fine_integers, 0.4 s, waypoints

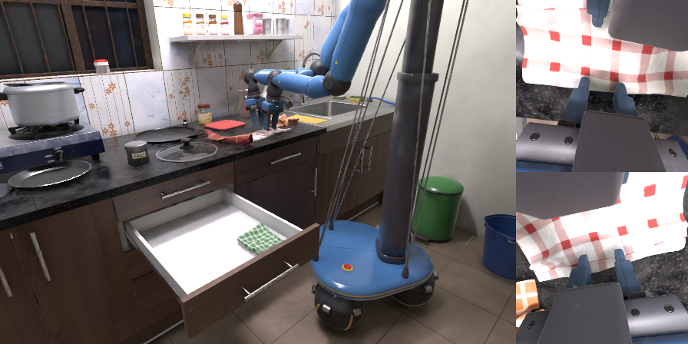R 527 -149 846, -16 13 -98, 63 77 0, 35. L 460 -89 846, 15 -13 -98, -63 -78 0, 35. Base. Camera 215 1294 1182, 20 -91 -37, -98 -21 -4
52743,-14881,84564,-9920,-27775,-987,3459,45979,-8855,84572,28824,-10202,2912,3483,0,0,0

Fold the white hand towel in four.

52546,-14085,82537,-8939,-28084,-887,3459,45871,-9422,82466,29222,-9208,2950,3483,-3,2,-1
